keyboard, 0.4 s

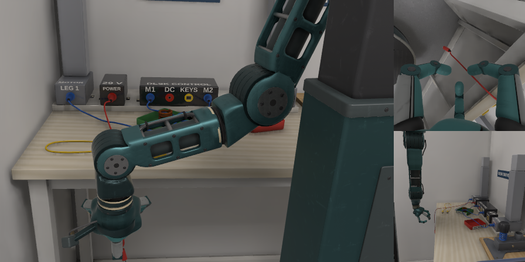R -143 501 702, -13 71 69, -12 -71 70, 35, tips 0 -26 137, 22 13 136, -22 13 137. Base. Camera 1189, 2 38 93, 100 -4 0

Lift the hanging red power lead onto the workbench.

> f14 w32 x10 thumb 0 5 0 index -4 -2 0 middle 5 -3 -1
